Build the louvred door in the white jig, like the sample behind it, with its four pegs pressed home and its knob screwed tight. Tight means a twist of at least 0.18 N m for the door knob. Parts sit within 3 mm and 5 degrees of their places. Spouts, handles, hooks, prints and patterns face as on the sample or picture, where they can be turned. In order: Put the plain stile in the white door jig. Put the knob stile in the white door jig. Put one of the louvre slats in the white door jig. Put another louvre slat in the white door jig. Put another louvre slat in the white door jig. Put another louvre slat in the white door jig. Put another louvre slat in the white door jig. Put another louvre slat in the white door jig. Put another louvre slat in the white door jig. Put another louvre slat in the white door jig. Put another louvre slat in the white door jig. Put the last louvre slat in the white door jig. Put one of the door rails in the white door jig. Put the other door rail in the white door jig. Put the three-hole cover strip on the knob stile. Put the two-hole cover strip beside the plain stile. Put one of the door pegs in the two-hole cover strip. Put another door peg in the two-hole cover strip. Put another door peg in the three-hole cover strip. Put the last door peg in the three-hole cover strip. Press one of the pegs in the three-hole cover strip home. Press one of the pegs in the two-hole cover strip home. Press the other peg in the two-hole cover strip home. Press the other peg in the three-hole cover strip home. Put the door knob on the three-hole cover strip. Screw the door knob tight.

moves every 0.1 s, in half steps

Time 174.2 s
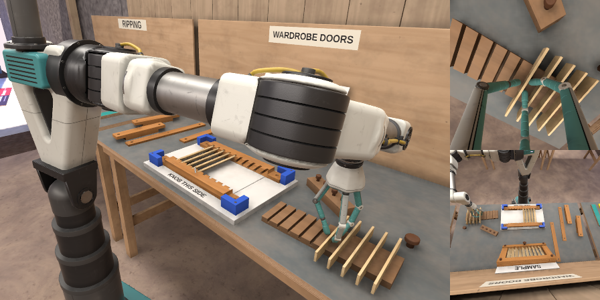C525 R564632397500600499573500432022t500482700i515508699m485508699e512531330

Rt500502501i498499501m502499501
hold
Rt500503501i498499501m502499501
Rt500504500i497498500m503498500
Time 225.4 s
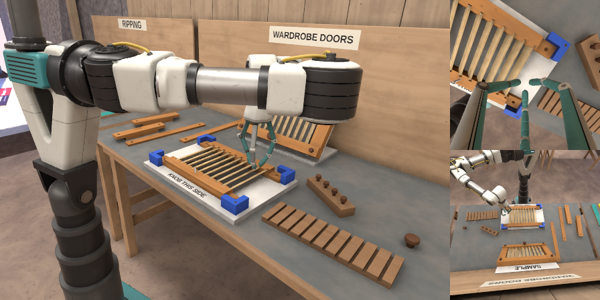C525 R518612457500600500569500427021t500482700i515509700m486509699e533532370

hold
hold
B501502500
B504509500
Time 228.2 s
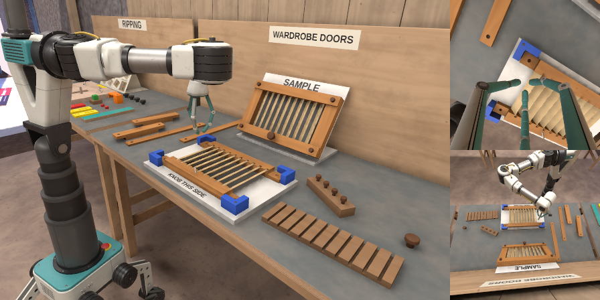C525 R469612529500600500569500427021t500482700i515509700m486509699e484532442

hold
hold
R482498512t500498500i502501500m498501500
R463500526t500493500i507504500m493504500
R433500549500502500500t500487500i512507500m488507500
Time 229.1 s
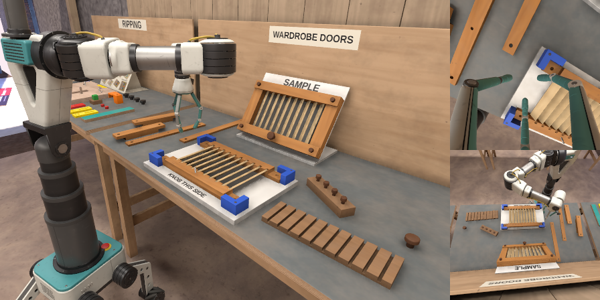C525 R453613540500600500568500426065t500461700i533519700m467519699e487531462

R365504598m495503500e494492657
R365504598500504500500e480498661
R365504598e470502659
R365504596502504500500e459504656
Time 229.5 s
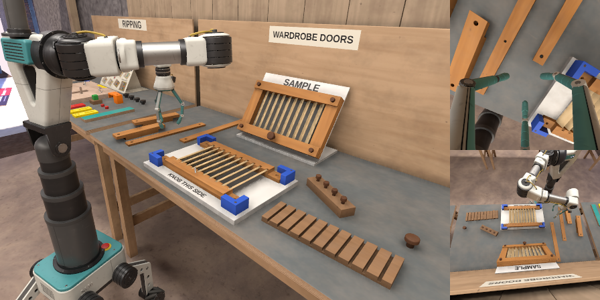C525 R429614558500600499566499425080t500453700i540523700m460523699e484530490

R365506596e444506655
R365504596502504502500e433506649
R367506595
R379518584
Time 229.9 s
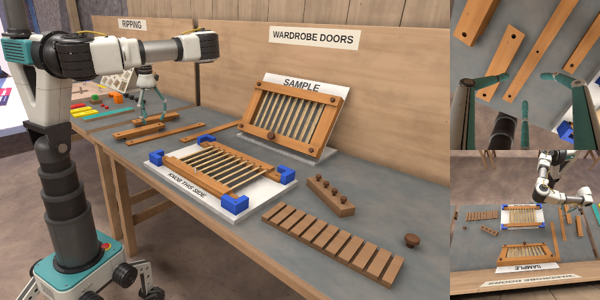C525 R411615571501600500565499424080t500453700i540523700m460523699e474531516

R399534572502502500500
R432548547
R464552524
R487538507
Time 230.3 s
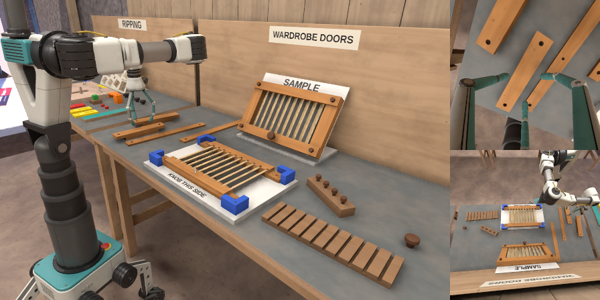C525 R395621582501600500564499423080t500453700i540523700m460523699e464535530

hold
hold
hold
hold
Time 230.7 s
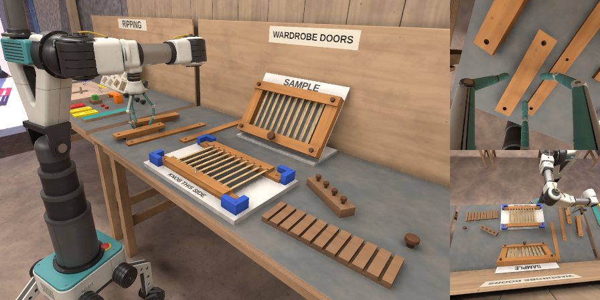C525 R395625583500600500564500423080t500453700i540523700m460523699e464537530

R498510498
R498520498
R498532498
R498536500498500502500
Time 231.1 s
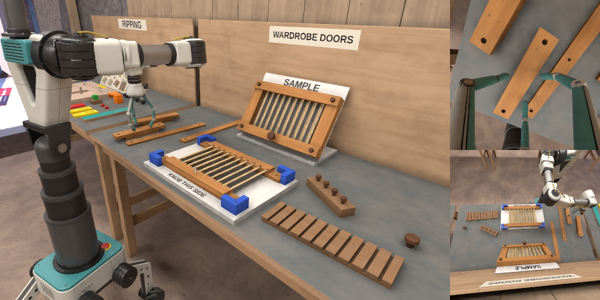C525 R395628583500600500564500423080t500453700i540523700m460523699e464538530

R498536500
R498532500
R498522498
hold
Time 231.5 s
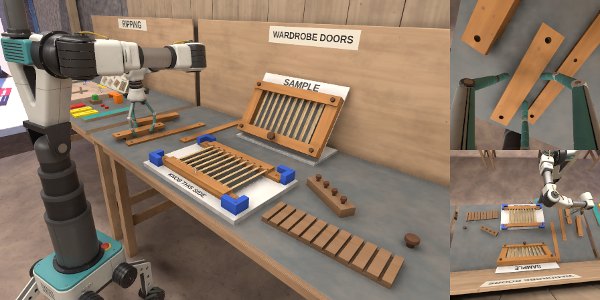C525 R395633583499600500564500423080t500453700i540523700m460523699e463542530

hold
hold
hold
Rt500510500i491495500m508495500
hold
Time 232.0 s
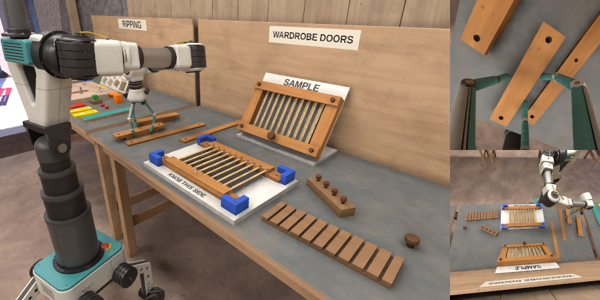C525 R395634583499600500564500423070t500459700i535521700m464521699e463542530

Rt500510500i491495500m508495500
Rt500510500i492494500m507495501
Ri492493499
Ri495493499m504495500
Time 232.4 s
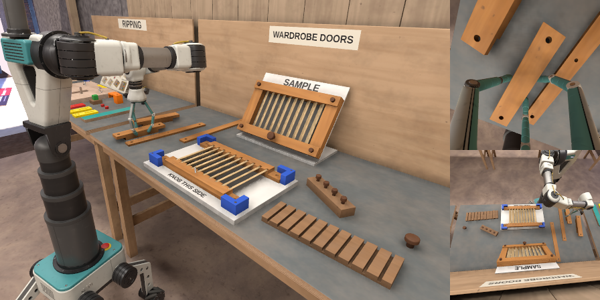C525 R395634583499600500564500423061t500461701i529519700m469520701e463542530

Ri498494500m501495500
Ri500494500m500496500
Ri501494500m499496500
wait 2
R498478500
R500456498
R503420495
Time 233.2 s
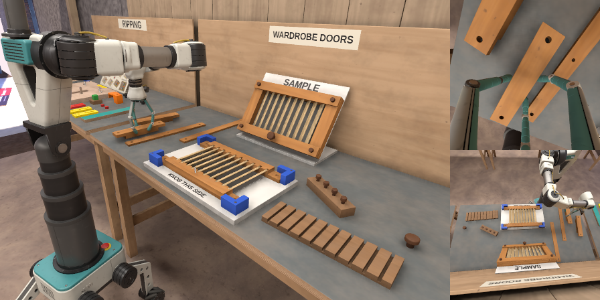C525 R395631583499600500564500423062t500461701i530519701m469520701e464541530

R513398483
R539398459e540440449
R565414431
R591444406500498500500
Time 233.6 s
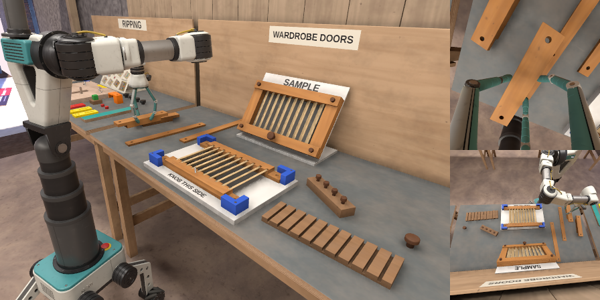C525 R400616578499600500564500423062t500461701i530519701m469520701e469532523

R604468391
R612486383500496498500
R614494380498496498500
R614496380498496498500e553500322
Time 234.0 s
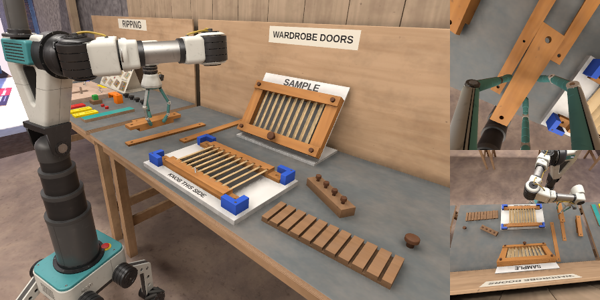C525 R421613557500600500566501425062t500461701i530519701m469520701e482530498

R614498380e540500310
R614498380498496500500e523502307
R614498380e508508302
R612498381498496498500e494512303
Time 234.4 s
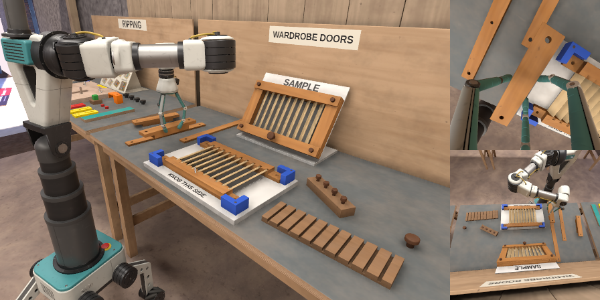C525 R438613541499600500567501426062t500461701i530519701m469520701e487531468

R611498385e479514310
R599510396500498498500e469514333
R582524413500498498500
R552538444
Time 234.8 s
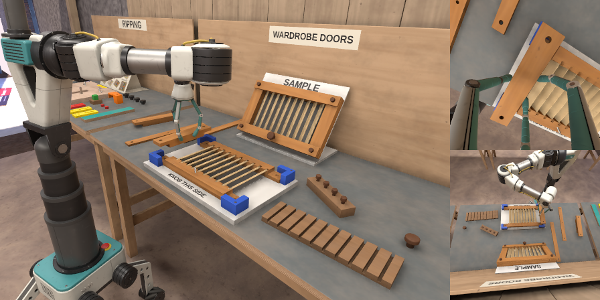C525 R456616522499600500568501427062t500461701i530519701m469520701e484533440

R524544470
R506534491
hold
hold
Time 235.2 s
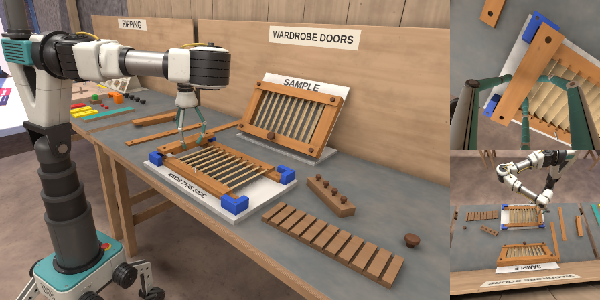C525 R458621520500600500568500427062t500461701i530519701m469520701e482534436

hold
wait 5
R496500499500500502500
R494502499
R495508497
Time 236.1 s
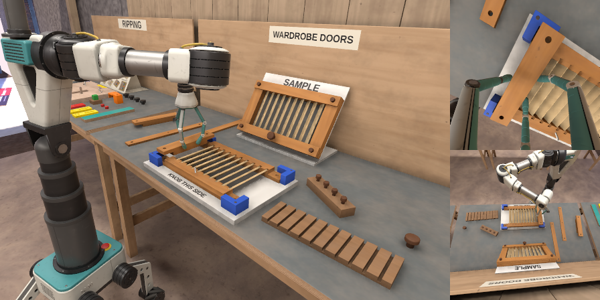C525 R458622520499600500568500427062t500461701i530519701m469520701e482534436

R496510499500500502500
R496510499
R496508501
R496504501
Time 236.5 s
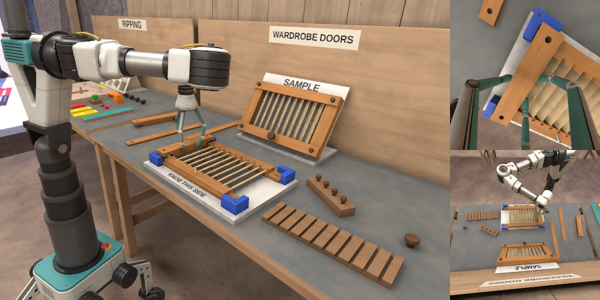C525 R458623520499600500568501427062t500461701i530519701m469520701e482535436

R496502501
R496502501
R496504501
R496508501
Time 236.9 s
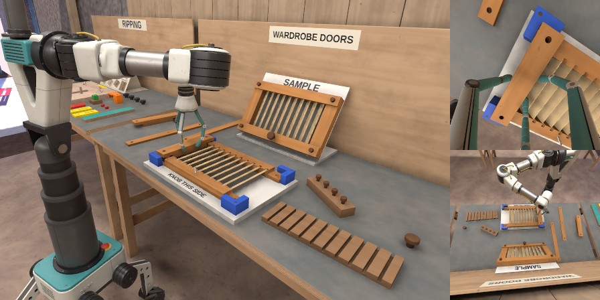C525 R458624520498600500568501427062t500461701i530519701m469520701e483535436

R498510500
R498514500
R500516498
R498514498
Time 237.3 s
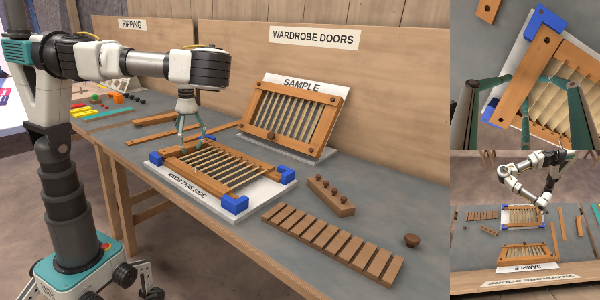C525 R458627520498600500568501427063t500461701i530519701m468520701e483536437

R497512496
hold
hold
R498502498
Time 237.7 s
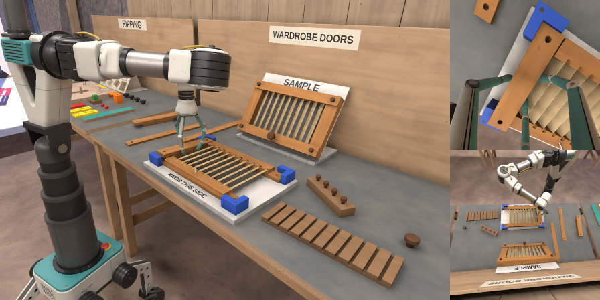C525 R458628520498600500568501427063t500461701i531519701m468520701e483536437

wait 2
R498486498
R498472498502500498500
R497464496507500494500
R497464495510500490500
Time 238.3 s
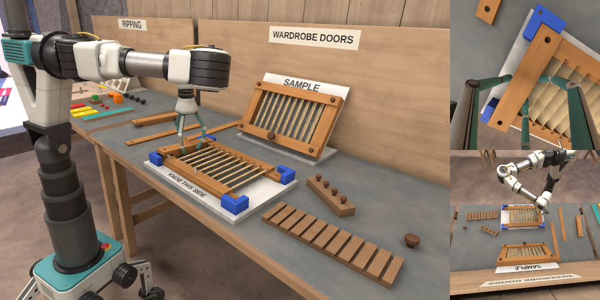C525 R458626520499600501568501427063t500461701i531519701m468520701e482535436

R497476495511500492500
R497486496
hold
hold
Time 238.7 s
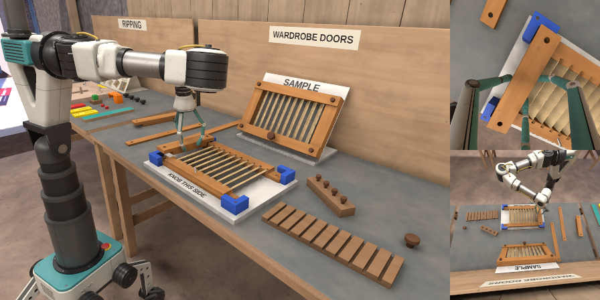C525 R458623519503600506568502427063t500461701i531519701m468520701e481535432

hold
R494492499502500489500
R492488500503500483500
R492488500503500483500
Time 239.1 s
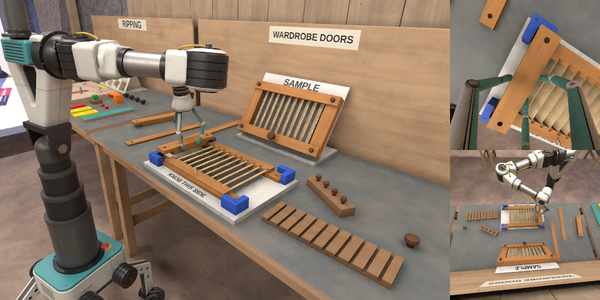C525 R458622519508599507568499427063t500461701i531519701m468520701e481535432

hold
hold
hold
hold
R496502499
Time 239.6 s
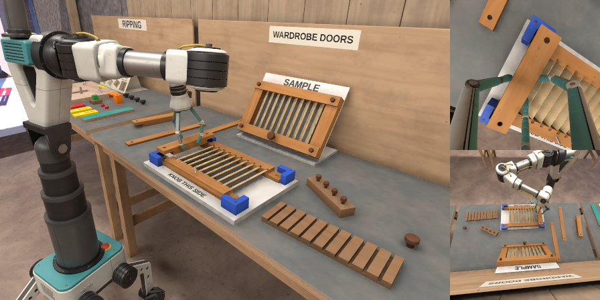C525 R458622520511599507568498427063t500461701i531519701m468520701e481535433

R494506499500502498500
R494510499
R494512499
R496510499
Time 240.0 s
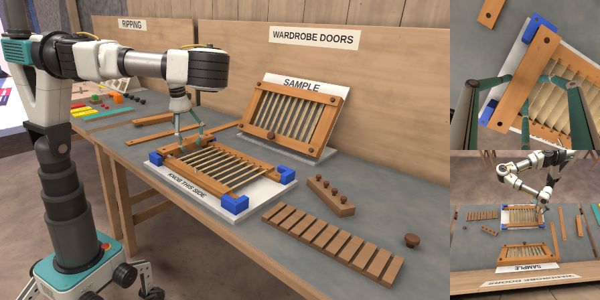C525 R458624520512599507568497426063t500461701i531519701m468520701e482535434

R498508498
R496504501
R496504503
R495502503
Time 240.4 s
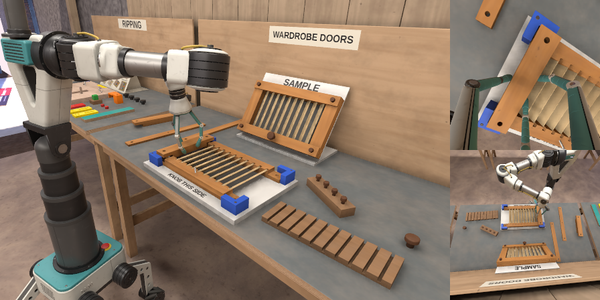C525 R458626520512599507568497426063t500461701i531519701m468520701e482535435

R496504501
R496506501
R498510498
R498514498
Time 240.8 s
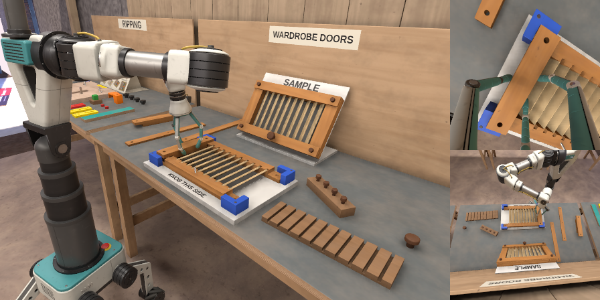C525 R457627520512599507567497426063t500461701i531519701m468520701e482536435

R498516498
R498514498
R498512498
hold
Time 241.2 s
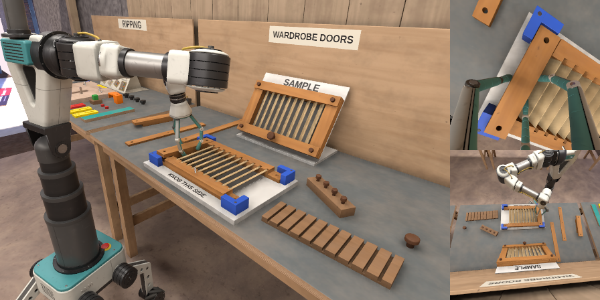C525 R458629520512599507567497426063t500461701i531519701m468520701e482536435

R498506498
hold
hold
Rt500492500i510506501m490506501
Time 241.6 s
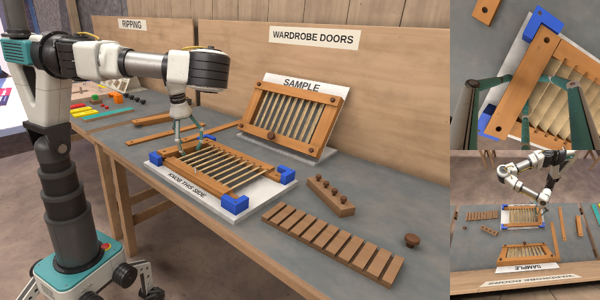C525 R458629520512599507567497426063t500461701i531519701m468520701e482536435

Rt500490500i512507501m488507501
Rt500490500i512507501m488507501
Rt500498500i506504499m489509500
Rt500504500i500500499m490510500
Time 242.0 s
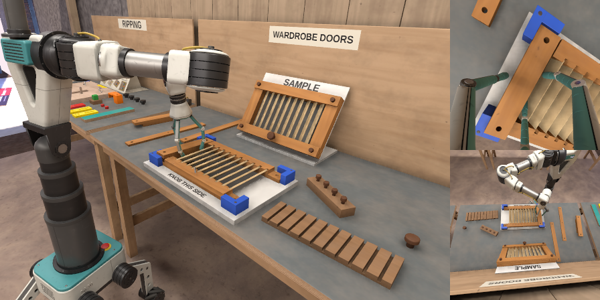C525 R458630520512599507567497426083t500452701i544527701m462521701e482536436

Rt500505500i497499499m491512500
Rm492514500
Ri498499500m493515500
hold
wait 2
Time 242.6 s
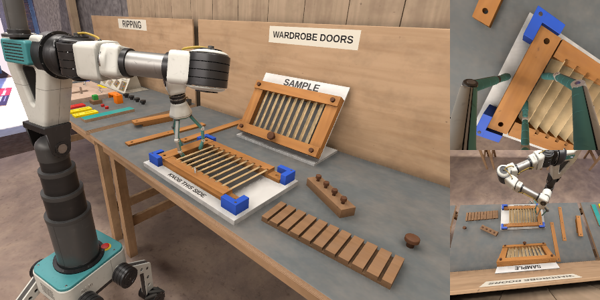C525 R457630520512599507567498426079t500456701i541525701m462523701e482536436

R497496496
R498488500
R496474501498498500500
R498460500496498503500
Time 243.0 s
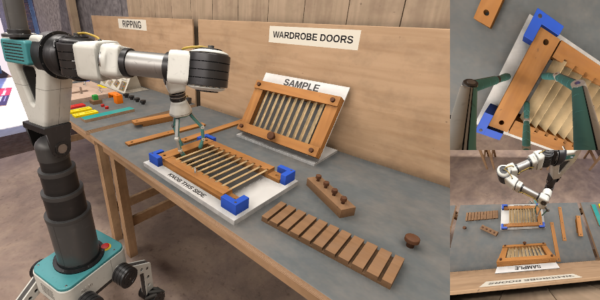C525 R457628521511599507567497426082t500456701i541525701m460528701e482536436

R500448500496498509500m494506500
R500442500493500514500m499496500
R498454502t500501499i501500499m503491499
R498472500495500507500m503492499
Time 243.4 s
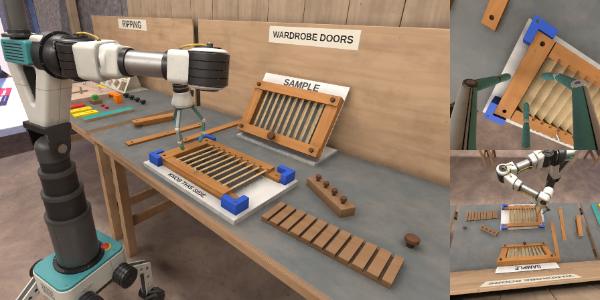C525 R457620520505600503568499426083t500457700i541525700m457528700e482535435

R496488501t500501499m502495499
hold
Ri501499500
hold
R495490505t500496500i498498500m502498500
